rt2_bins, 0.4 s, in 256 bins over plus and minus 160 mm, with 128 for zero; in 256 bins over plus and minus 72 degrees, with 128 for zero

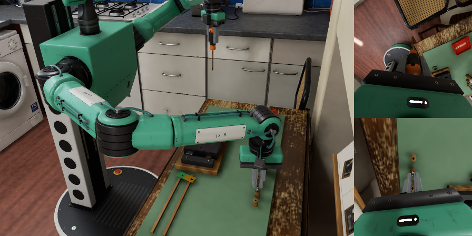R 725 -259 806, 0 1 -100, -97 -25 0, 7. L 422 367 1022, 1 -1 -100, 81 -59 1, 31. Base. Camera 786 -1013 1469, -32 80 -51, 94 35 -5

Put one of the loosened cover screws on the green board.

0 129 128 121 128 128 128 254 128 128 128 128 128 128 255 128 128 128
